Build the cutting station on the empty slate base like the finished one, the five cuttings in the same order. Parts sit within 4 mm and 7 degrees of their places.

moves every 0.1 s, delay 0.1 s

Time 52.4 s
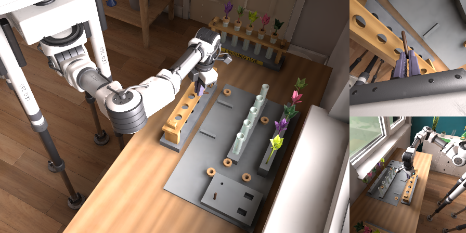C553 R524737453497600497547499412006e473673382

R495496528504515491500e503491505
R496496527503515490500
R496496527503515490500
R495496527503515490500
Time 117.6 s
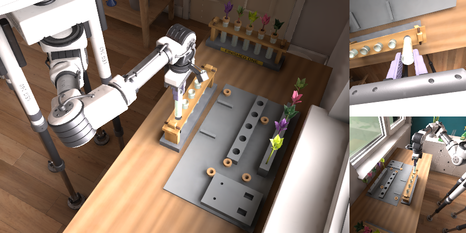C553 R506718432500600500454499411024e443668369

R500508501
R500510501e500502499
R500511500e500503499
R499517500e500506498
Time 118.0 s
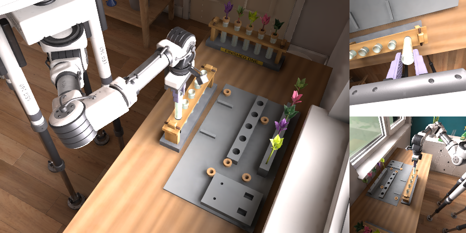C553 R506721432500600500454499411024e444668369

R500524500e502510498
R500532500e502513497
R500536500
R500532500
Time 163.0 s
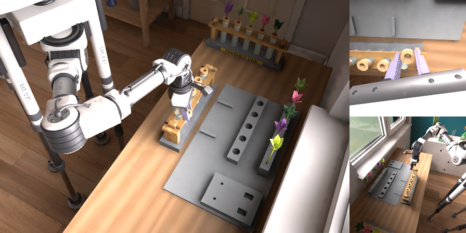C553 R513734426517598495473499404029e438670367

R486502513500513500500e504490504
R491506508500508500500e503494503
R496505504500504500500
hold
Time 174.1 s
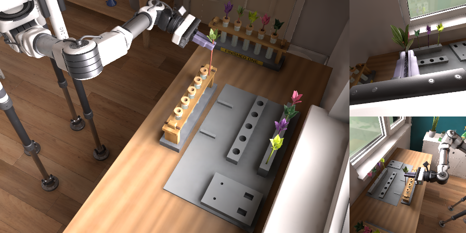C553 R533700470586524455454499411005e441667421

R481501493
R492502497
hold
R500500500
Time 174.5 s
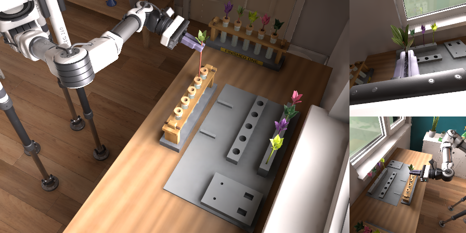C553 R526700468586524455454499411005e436669415

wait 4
R500500499
hold
hold
hold
R500505501
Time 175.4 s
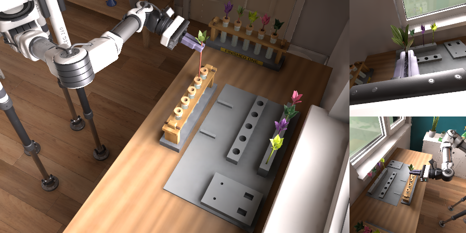C553 R526700468586525455454499411005e436669415

R500510501
R500513501
R499514501
R499515500e503504502
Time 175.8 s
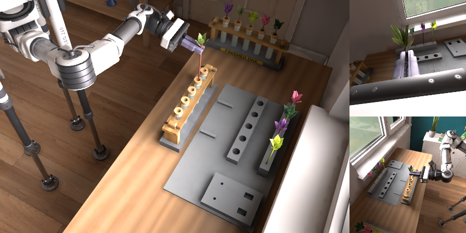C553 R526703468586525455454499411005e437671415

R500517500
R500525500
R500534499e506519500
R501538499e507518502
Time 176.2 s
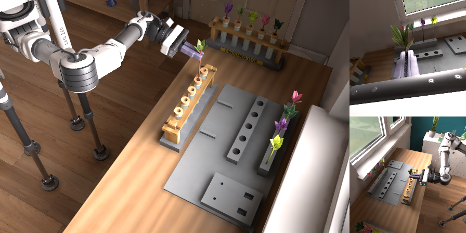C553 R526710468586524455454499411005e439675415

R500538500e507518503
R500532501
R500525500
R500517500
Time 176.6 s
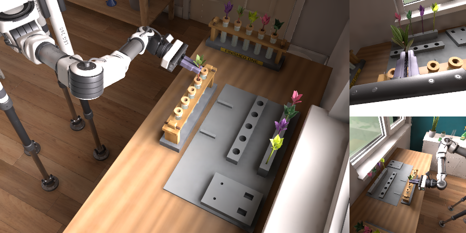C553 R526727468586524455454499411005e442683416

R500511500
R499507500
hold
hold
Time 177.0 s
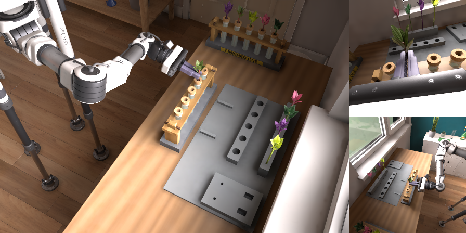C553 R526733468586524455454499411005e442687417

hold
R501502499e500497500
R501506498
R500507499
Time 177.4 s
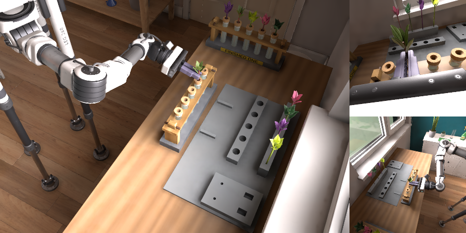C553 R526733468586524455454500411005e442687417

R500505500500500500515
R500502500
hold
hold
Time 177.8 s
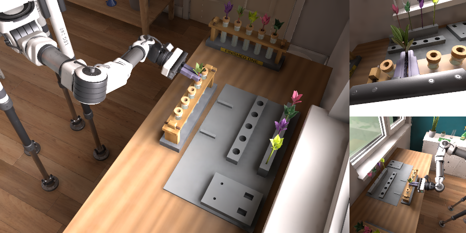C553 R526735468586524455454499411005e443688417

hold
hold
hold
hold
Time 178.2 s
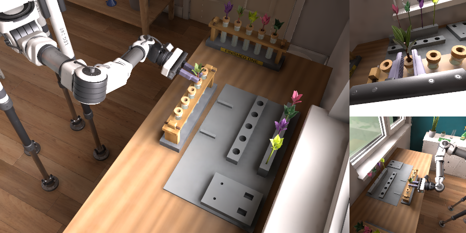C553 R526735468586524455454499411020e443688417

R491499504
R479497510500500500480e501499501
R466493515e501496500
R458489514e499495498
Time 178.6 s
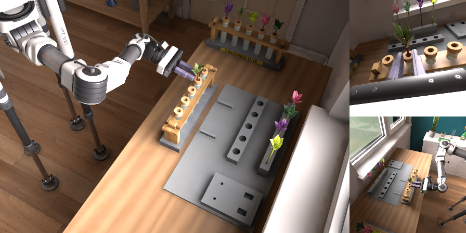C553 R522735470586524455454499411020e443688417

R460483498500500501500e487488487
R468476478500500502500e471481475
R482473464501501503500e458476466
R497474457502501504500e451476467
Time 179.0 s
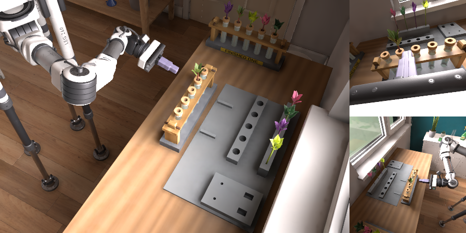C553 R504726467586526456454499411000e437683412

R515478457502500504500e456478476
R528483460502500504500e467485484
R538489465502501505500e483493492
R545494471503501505520e497499498
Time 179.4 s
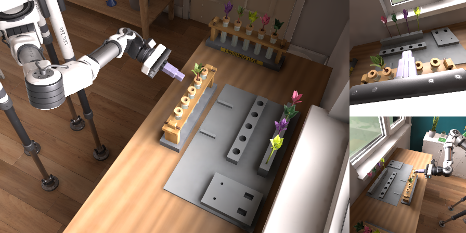C553 R512717449583533456454499411000e419674401

R548497475503500505500e507501504
R549499477502500505500e513501507
R549500478502500504500e516501509
R549502479502500504500e519506510
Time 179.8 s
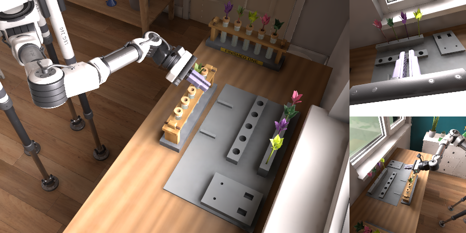C553 R532716437580541457453499412015e420674402

R548506479502500504500e522509512
R547511479502500503500e524511514
R546516480502500503500e524514515
R544520480e526517517
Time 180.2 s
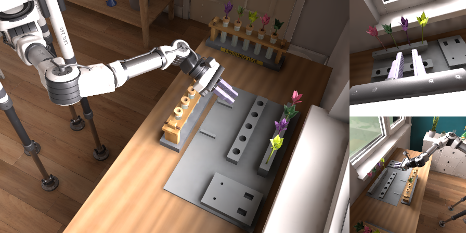C553 R553719427577547458452499412020e429677407

R541524481501500502500e526520518
R539528482e524521519
R536531483
R533532484
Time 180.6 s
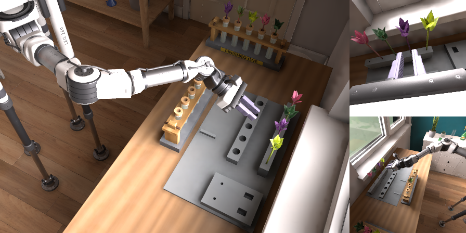C553 R571729418576550458452499412020e440685414

R526525488
R519515492500500500500
R510506497
hold
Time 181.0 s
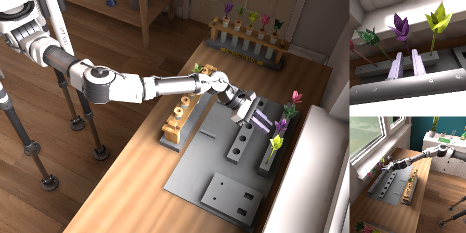C553 R581738413576550458452500412020e448693422

R501501501
hold
hold
R504500498497500495500
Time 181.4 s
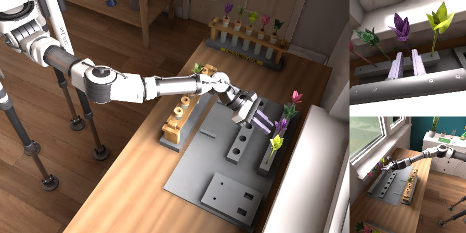C553 R581738413576550458452499412020e449694423

R509500495494500490500
R512501493493500486500e503515504
R513501493493500485500e505517507
R514501493494500489500
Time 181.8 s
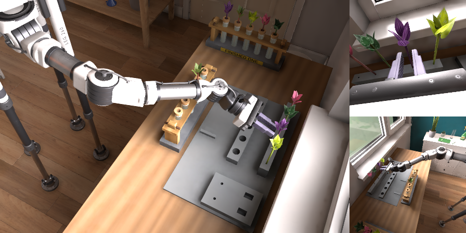C553 R585738411583534455452499412020e449698424

R513501494497500494500
R508500496
R502499499499500499500
hold
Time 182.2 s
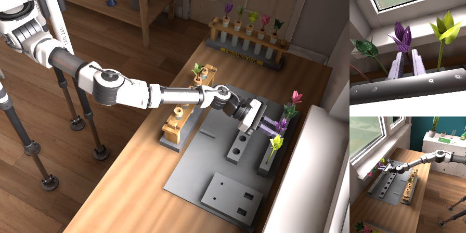C553 R589739409585525454452500412020e452703429

R500500500500500500487
hold
R500500500
hold
hold
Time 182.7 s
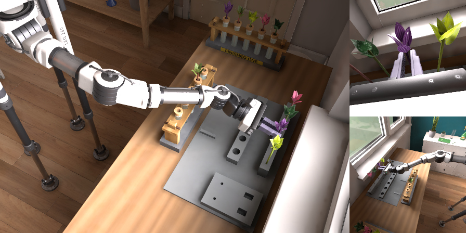C553 R589739409585525454452499412006e452703429

hold
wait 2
R500491500
R500481500
R500473500
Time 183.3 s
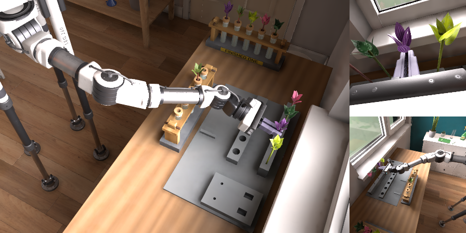C553 R589738409585525454452499412005e452703428

R500471500e498481496
R500473500
R500479500
R500488500
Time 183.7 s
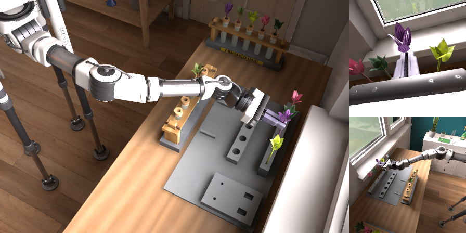C553 R589727409585524454452499412005e451696427

hold
hold
hold
R494493503
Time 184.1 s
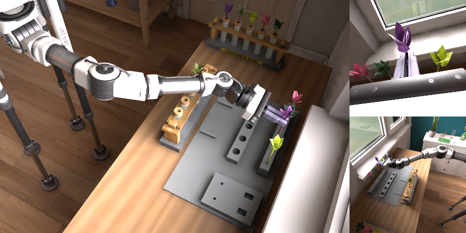C553 R589722409585525454452499412005e451694426

R486485508
R477475513e483478480
R472468519e479472479
R469466523e481473482
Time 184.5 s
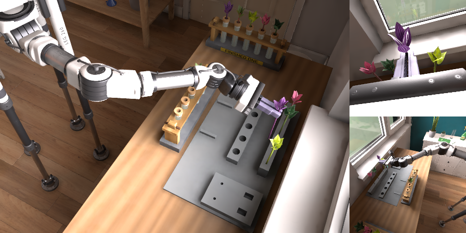C553 R582714413585524454452500412005e446689421

R468467526e481475485
R469468528e483475489
R469469530e486475493
R470471533500500500500e489478496
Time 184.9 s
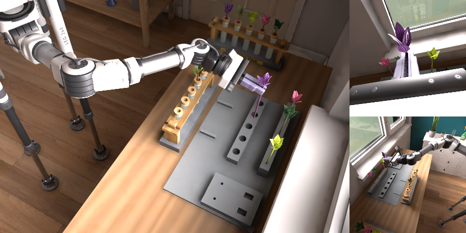C553 R569700425585524454452499412005e438678414

R472473536e492478500
R473474538500499500500e495479503
R473476541
R474478541e503496505
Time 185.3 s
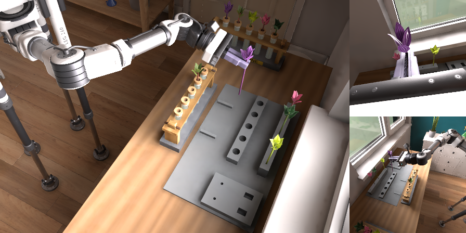C553 R556688441586524455453500412005e434668414

R474478542
R474479542
R474480542e511500510
R474487543e514503512
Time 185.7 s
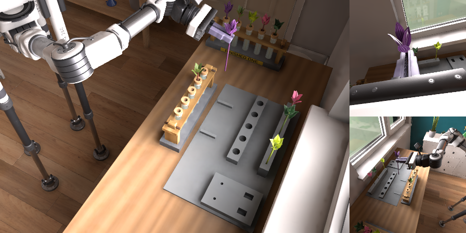C553 R546680456586524455453500412005e436665416

R474498541500500500500e514500514
R477514536e513502513
R482530529e514510511
R489541518e512516507
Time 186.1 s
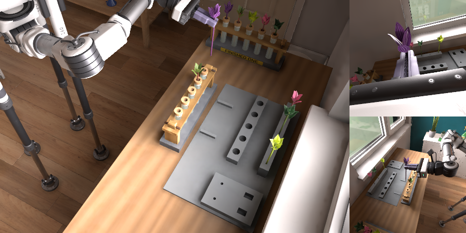C553 R534681476586524455454500411005e441666422

R495543510e508511504
R498536504e505508502
R499525501e503507500
R500514500
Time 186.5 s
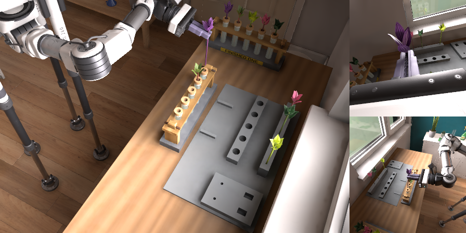C553 R532698480586524455454500411005e446671424

R500505500
hold
hold
hold
R500505500
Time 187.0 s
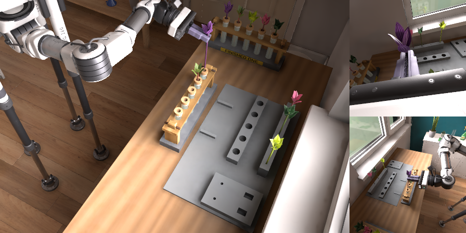C553 R532700480586524455454500411005e446673424

R500510500
R500512500
R500513500
R500515500e502505501
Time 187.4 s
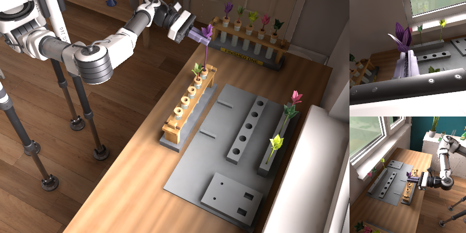C553 R532704480586524455454499411005e447675424

R500518500e502507500
R500526500e503510500
R500534500e505516502
R500538500e505520501
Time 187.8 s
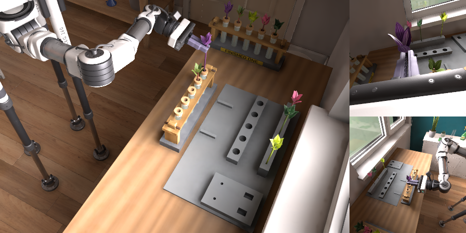C553 R532714480586524455454500411005e448678425

R500538500e505521502
R500532500e504517502
R500524500e503511503
R500517500e502509502
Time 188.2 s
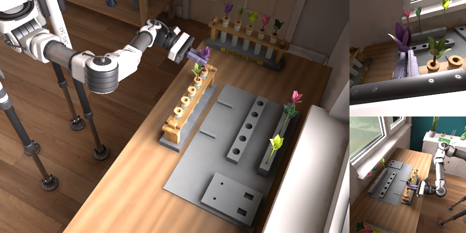C553 R532727480586524455454499411005e450687426

R500512500
R500506500
hold
hold
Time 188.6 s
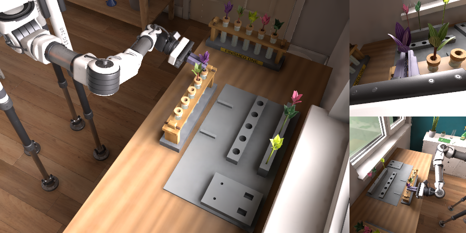C553 R532733480586524455454500411005e451690427

R500503500
R500506500
R500507500
R500505500500500500515
hold
